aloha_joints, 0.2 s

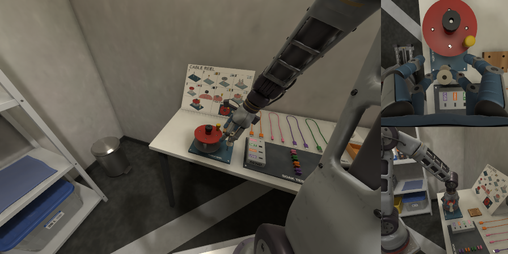R joints 19 11 129 32 40 -12, 723 -57 124, 18 29 -94, 85 -52 0, 76, tips 18 -46 146, 18 46 147, -18 15 148, -18 -16 148. Torso joints 331. Base. Head -10 39. Camera 321 175 514, 77 -14 -63, -17 -98 0
[0.339, 0.189, 2.249, 0.552, 0.702, -0.213, 0.60, 0.018, -0.046, 0.146, 0.018, 0.046, 0.147, -0.018, 0.015, 0.148, -0.018, -0.016, 0.148, 0.331, 0.000, 0.000, 0.000, -0.174, 0.677]

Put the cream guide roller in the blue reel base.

[0.340, 0.212, 2.223, 0.549, 0.705, -0.210, 0.60, 0.018, -0.046, 0.146, 0.018, 0.046, 0.147, -0.018, -0.006, 0.138, -0.018, 0.007, 0.138, 0.331, 0.000, 0.000, 0.000, -0.174, 0.677]
